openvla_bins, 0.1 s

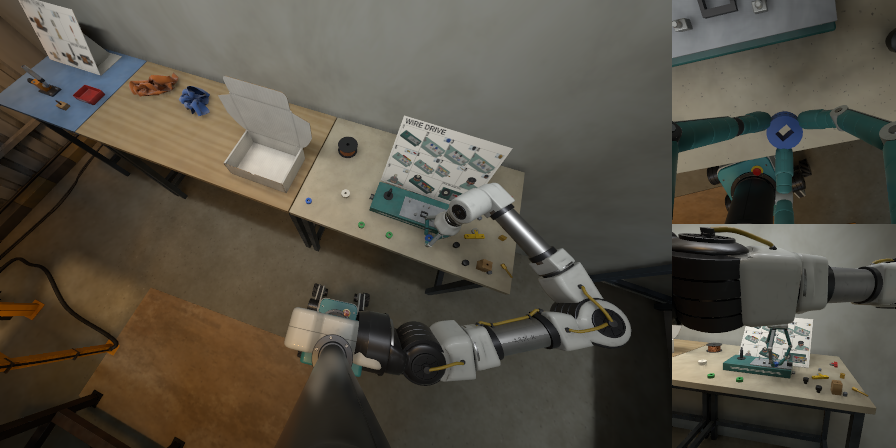R 373 56 895, 1 36 93, 44 84 -33, 25, tips 0 -19 199, 17 10 199, -16 9 199. Base. Camera 955, -1 -36 -93

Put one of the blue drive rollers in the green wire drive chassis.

132 119 131 127 132 140 14 128 128 128 128 128 128 128 128 128 128 128 128
